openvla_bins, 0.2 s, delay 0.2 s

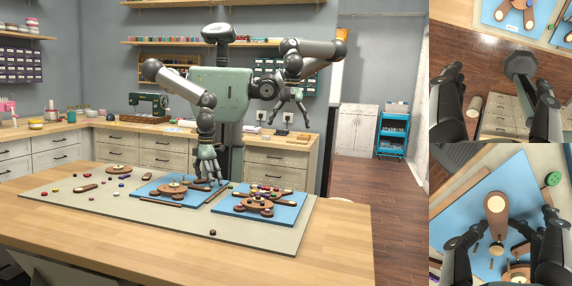R -43 143 1464, -4 98 20, 63 18 -75, 34, tips 0 -31 145, 23 78 145, 0 21 147, -23 77 145. L 303 -83 1471, -4 98 20, -98 -8 20, 126, tips 0 76 145, 23 -74 147, 0 -74 147, -23 -74 147. Base. Camera 1324, 4 -98 -19

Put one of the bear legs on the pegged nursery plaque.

126 115 127 128 126 128 106 128 121 128 128 138 122 128 139 128 128 138 122 128 128 128 128 128 128 255 128 128 128 128 128 128 128 128 128 128 128 128 128 128 128
